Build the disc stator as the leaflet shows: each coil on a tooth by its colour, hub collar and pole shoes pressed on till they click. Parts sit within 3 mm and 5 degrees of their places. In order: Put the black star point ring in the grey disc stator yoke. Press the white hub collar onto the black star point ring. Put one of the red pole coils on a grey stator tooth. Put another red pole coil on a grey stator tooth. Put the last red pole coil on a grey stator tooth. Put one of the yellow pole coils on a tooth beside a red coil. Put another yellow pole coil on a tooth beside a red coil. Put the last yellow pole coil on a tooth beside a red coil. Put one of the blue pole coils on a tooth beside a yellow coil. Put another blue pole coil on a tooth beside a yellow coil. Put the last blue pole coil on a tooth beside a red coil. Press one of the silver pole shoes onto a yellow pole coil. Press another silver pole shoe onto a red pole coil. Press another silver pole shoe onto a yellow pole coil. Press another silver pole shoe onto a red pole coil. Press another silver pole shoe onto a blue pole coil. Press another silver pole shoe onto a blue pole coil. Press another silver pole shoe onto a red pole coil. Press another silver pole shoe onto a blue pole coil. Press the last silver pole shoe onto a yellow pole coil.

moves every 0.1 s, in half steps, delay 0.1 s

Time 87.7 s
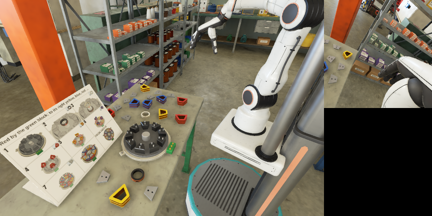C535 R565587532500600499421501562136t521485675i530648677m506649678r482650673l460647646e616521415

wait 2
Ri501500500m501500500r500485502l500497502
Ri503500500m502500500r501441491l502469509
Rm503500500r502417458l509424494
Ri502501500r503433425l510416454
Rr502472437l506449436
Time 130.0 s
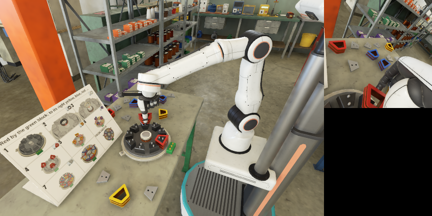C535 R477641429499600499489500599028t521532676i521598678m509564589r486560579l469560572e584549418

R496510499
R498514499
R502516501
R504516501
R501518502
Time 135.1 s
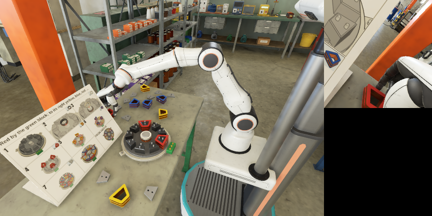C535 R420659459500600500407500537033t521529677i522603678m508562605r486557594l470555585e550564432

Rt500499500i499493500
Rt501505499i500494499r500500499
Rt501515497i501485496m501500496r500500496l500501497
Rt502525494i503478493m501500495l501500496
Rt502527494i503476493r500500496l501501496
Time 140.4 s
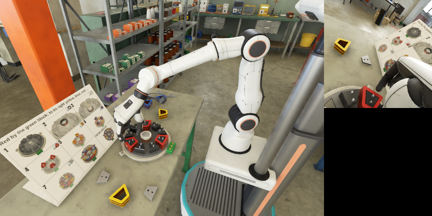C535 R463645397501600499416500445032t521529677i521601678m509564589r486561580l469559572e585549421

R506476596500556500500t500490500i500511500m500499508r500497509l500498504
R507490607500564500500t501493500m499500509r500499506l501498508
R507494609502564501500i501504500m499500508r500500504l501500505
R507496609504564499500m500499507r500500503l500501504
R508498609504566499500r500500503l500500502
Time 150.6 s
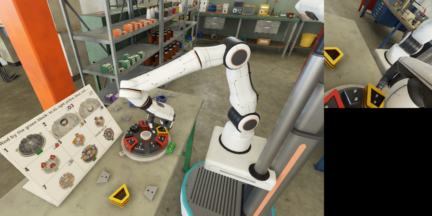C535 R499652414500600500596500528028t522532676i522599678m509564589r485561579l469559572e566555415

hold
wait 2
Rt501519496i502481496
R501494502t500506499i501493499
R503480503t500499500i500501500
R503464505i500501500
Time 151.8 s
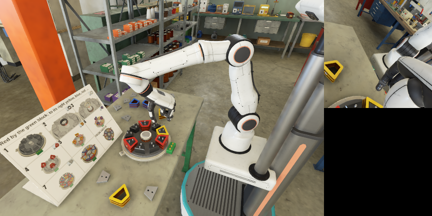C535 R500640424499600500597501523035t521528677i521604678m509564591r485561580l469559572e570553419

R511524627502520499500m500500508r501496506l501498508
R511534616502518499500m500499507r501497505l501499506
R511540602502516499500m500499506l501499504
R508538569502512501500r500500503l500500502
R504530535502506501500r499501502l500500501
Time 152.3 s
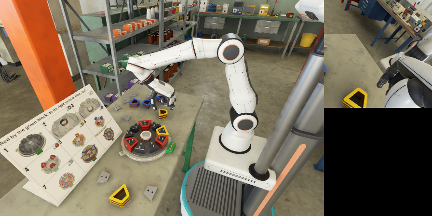C535 R502648458500600499600500504046t521520677i521613678m509562605r487556591l470555584e566555430

R502518513
Rr500501502
hold
hold
R498510499502500501500t500506500i500495500
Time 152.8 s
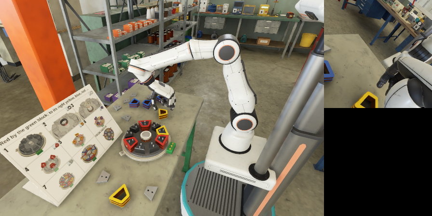C535 R502651461500600500600500503046t521520677i521613678m509562605r486557594l470555585e565556430

R496520501
R498528501t500505500i500495500
R499530502t500504500i500495500
R502522501t500504500i500495500
R502512501t500504500i500494500
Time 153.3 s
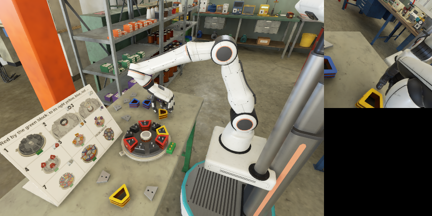C535 R501657461500600500600500502037t521526677i522606678m509562605r486557594l470555585e562557431

Rt500504500i500494500
Rt500504500i500494500
Rt500504500i500499500
Rt501508499i501491498m500500499r500500499l501500499
Rt501517496i502482495m500499495r500500496l501500496
Rt502524494i503474493
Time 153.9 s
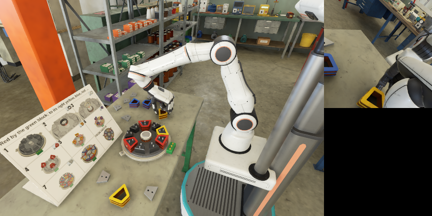C535 R501659461500600500600500503029t521531677i522600678m509562605r486557593l470555584e562557431

Rt502524494m500500495r500500496l501501496
R502496501t502525494m500500495r500500496l501501496
R502492501r500500496
R502482499m500500496r499501496l500501497
R501468496502498501500m500500496r499501496l500501497
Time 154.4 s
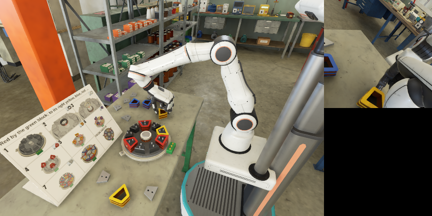C535 R501658461500600500600500503027t522532676i522599678m509561596r487557586l470557577e562557431

R496444484502492501500
R491426468500482500500m500501496r500501497l500501497
R482424442500470500500
R473434418500460500500m500501497r500502498l500501498
R465448402500452500500
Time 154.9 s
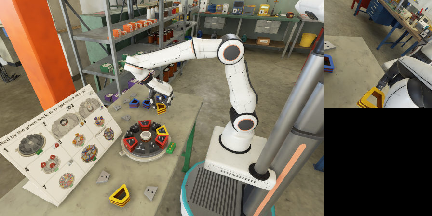C535 R498641451499600500598501520028t522532676i522599678m509563590r486558581l469559573e567554427

R463462395500446500500m500501499r499502499l500501499
R463476395502446501500
R462484392500446500500r499502499
R462492392500444500500
R462498392499444502500
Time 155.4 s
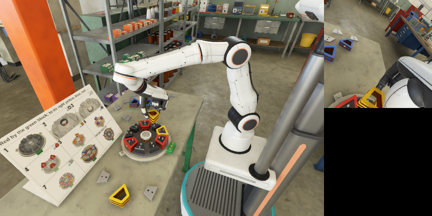C535 R487634422500600501575499566028t522532676i522599678m509564589r485561580l469560572e567554416

R464504393498444501500
R463510395498444501500
R467518404497450503500
R472524420497458503500
R480522448497472503500
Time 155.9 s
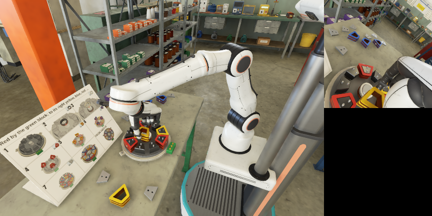C535 R477638394500600501534499594028t522532676i522599678m509564589r485561580l469560572e564557405

R491518474497486503500
R498510493
hold
R501496502498500501500
hold
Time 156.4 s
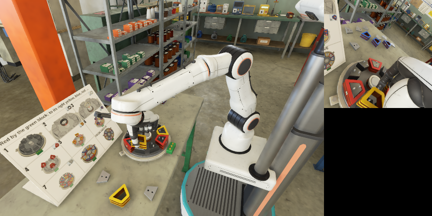C535 R475641388499600500524500597028t522532676i522599678m509564589r485561580l469560572e563558402

R502498501
R499506502498498499500
R499512502
R501514502
R502516501
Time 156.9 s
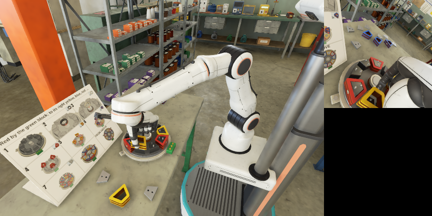C535 R475643388499600499523501597028t522532676i522599678m509564589r485561580l469560572e563558402

R502518501
R502518501
R502522501
R502528501
R501524502
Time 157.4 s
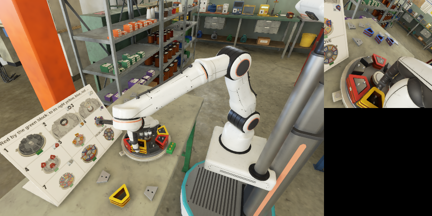C535 R475650388499600499523501597028t522532676i521599678m509564589r485561580l469560572e562559401

R501516502
R502506501
R502500501
R502498501
hold
Rt500519496i502481496
Rt500506499i501494499
R502494501t500499500i500501500
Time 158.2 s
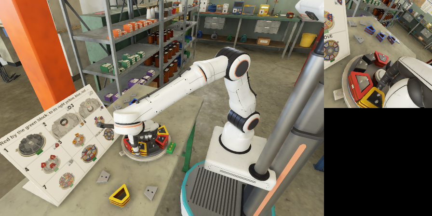C535 R475653388499600499523501597028t521532676i521599678m509564589r485561580l469560572e561559401

R502482501t500499500i500501500
R501464498500498500500t500498500i500501500
R498442487500490500500t500498500i500501500
R493432467500480500500t500495500i500505500m500499503r500499502l500499502
R483450432500462500500t500490500i500511500m500499508r500500505l500500504
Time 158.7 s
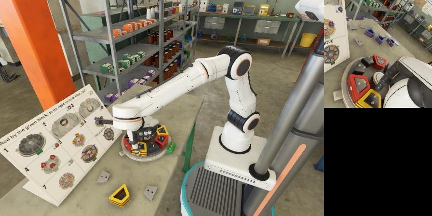C535 R474646387499600499520501598032t521529676i521602678m509564589r485561580l469560572e562559401

R475480403500444500500m500498510r500499506l501498505
R472500387500434500500t500495500m500499510r501495506l502497508
R472508387499434502500i500502500m500500507r501496506l501498505
R472516387499434502500m500501505r500499507
R471524389499434502500l500500502
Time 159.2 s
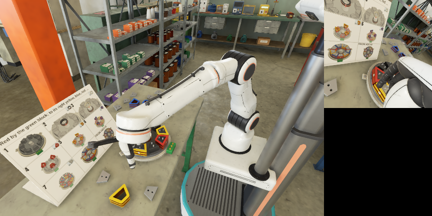C535 R467640361501600500470500595046t521520677i521613678m509561602r486556589l470556581e563560393

R475530398497440503500l500500502
R479534412495448503500
R485534441495464503500l501499501
R492528470497482503500l501499501
R499514489l501499501
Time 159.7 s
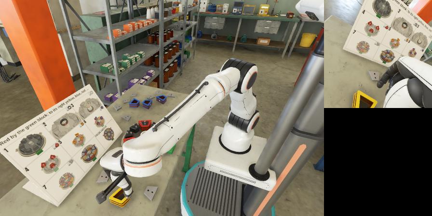C535 R461649336502600501427500569047t521520677i521613678m509562605r486557594l469556583e562564386

R501504498497498503500
hold
hold
R506510500498500501500t500503500i500497500
R511522499t500506500i500495500
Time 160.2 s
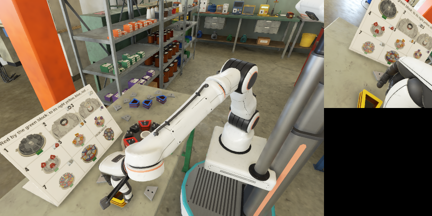C535 R461651334500600500425500566047t521520677i521613678m509562605r486557594l470555584e563564386

R509530499i500495500
R504532499t500505500i500495500
R502524501t500504500i500495500
R501514502t500504500i500495500
R501504502t500504500i500495500
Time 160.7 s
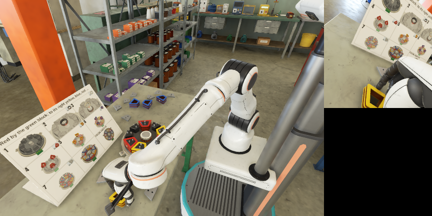C535 R462658334500600499425500566036t521527677i521605678m509562605r486557594l470555584e562565385

Rt500504500i500495500
Rt500504500i500495500
Rt500501500i500499500
Rt501509498i501490498m500500498r500500498l500500499
Rt501519496i502481495m500499495r500500496l501500496
Rt502525494i503475493r500500496
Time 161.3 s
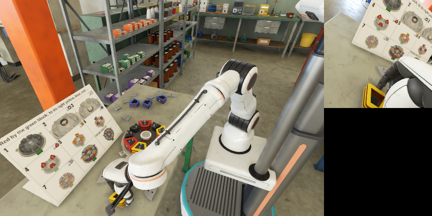C535 R462659334500600499425500566028t521532676i522600678m509562602r486557592l470555582e562565385

Ri503476494m500500495r500500496l501501496
R501492502t502525494i503476494m500500496r500500496l501501496
R501480504m500500496r500501496
R501466511m500500496r500501496l500501497
R504450535m500500496r500501496l500501497
